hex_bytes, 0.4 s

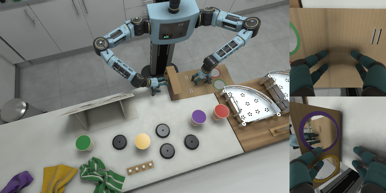R 109 1040 550, 75 64 17, -62 77 -13, 69, tips 18 -42 129, 19 43 129, -19 43 129, -19 -43 129. L 383 1072 606, 0 100 -1, -98 0 -20, 52, tips 18 37 129, 19 -31 128, -19 -31 128, -19 53 130. Base. Camera 1087, -1 91 41, 100 2 0

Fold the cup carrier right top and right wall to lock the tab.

7F973294F8DC7F77E75EB800800800800800800800800800800800800800800800800800800AB2800800800800800800800800800800800800800800800
